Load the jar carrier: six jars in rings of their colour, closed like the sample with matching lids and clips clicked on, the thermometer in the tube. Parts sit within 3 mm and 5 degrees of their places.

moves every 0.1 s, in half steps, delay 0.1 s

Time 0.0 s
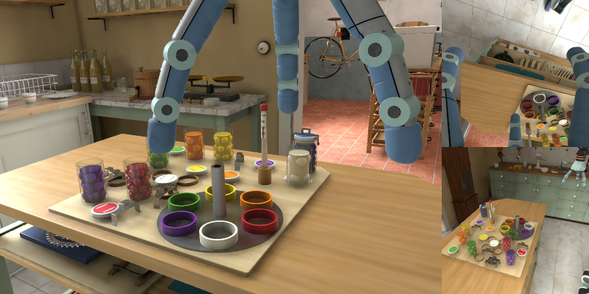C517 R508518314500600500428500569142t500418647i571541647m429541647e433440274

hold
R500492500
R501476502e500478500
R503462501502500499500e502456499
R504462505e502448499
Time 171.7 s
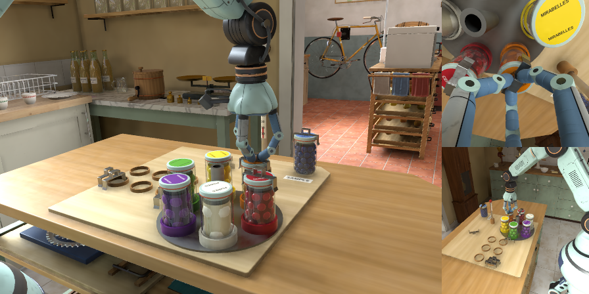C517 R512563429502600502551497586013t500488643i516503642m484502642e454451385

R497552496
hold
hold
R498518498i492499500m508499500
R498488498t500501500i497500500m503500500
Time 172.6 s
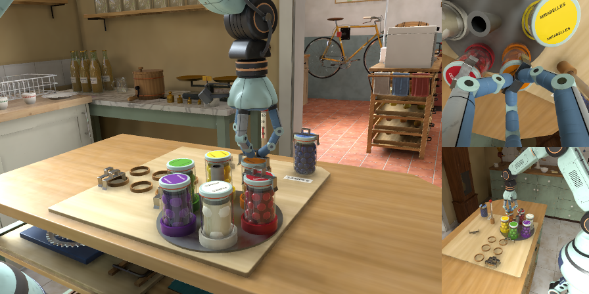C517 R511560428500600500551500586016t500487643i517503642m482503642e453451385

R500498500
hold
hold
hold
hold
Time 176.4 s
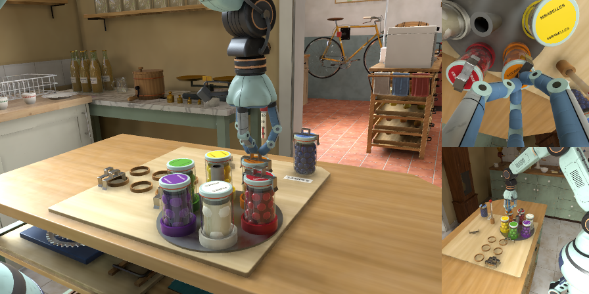C517 R511559428501600501551498586007t500501642i512508647m484510647e453450385

R497444509t500487505i501500499m502498499
R463434522498506500500t500478504i507505500m495504500
R420464532500516500500t500477502i511507500m490507501
R399498544500520502500i510506501
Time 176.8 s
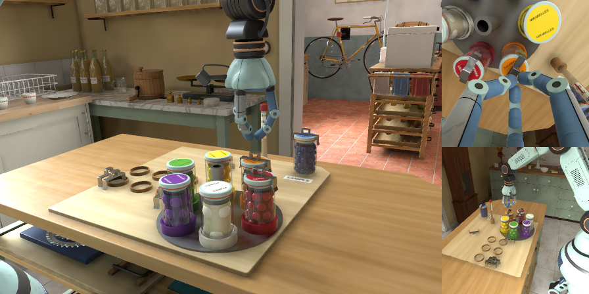C517 R508550430500600500553500585010t500490646i512507646m487507646e448447383

R394518548500520502500t500493500
R394528548500522502500
R390530549500522502500
R390532547500520500500
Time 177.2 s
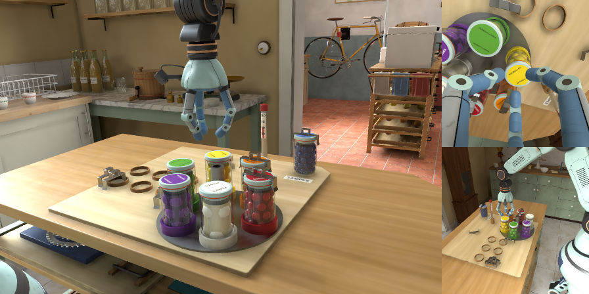C517 R485553441500600500566500575034t500475647i522512646m478513646e438443385

R388534547500522500500
R390534547500522502500
R394536546500520502500
R394538546502522502500
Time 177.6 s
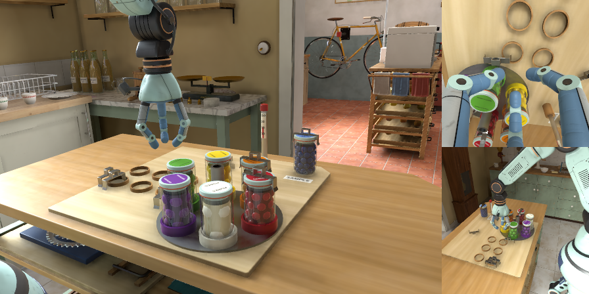C517 R461560451501600499577500563035t500475647i522513646m478513646e430443391

R394540546502522502500
R405538543500518502500
R419536537500516502500
R443530525502512502500
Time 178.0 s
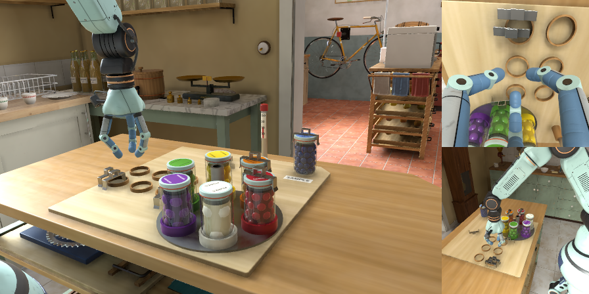C517 R438568461501600499586500551035t500475647i522513646m478513646e422447400

R464526516502506502500
R485516506500502502500
hold
hold
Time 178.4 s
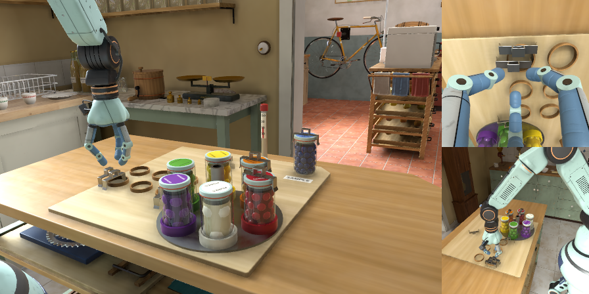C517 R429574465500600500589500545035t500475647i522513646m478513646e419450405

hold
hold
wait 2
R500498500
hold
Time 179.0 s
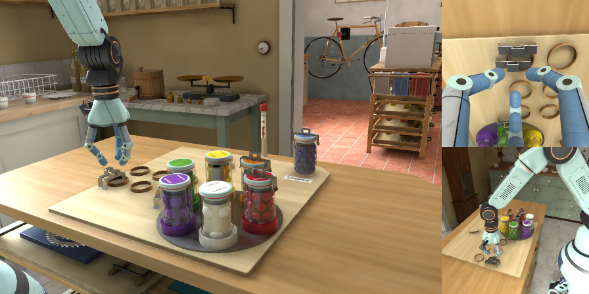C517 R429574465500600500589500545035t500475647i522513646m478513646e420450405

hold
hold
R498516498500502500500
R495528497
R497530496
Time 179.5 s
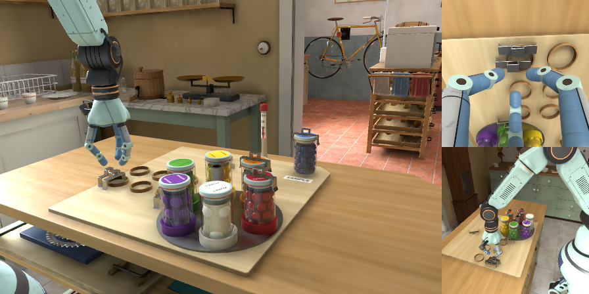C517 R429575465500600500589500545035t500475647i522513646m478513646e420450405

R498526498
R500520500
R500516500
R500510500
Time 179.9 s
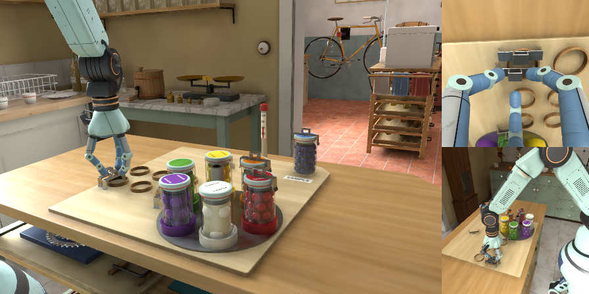C517 R429580465500600500589500545035t500475647i522513646m478513646e420453408

R500506500
hold
R500500500500502500500
hold
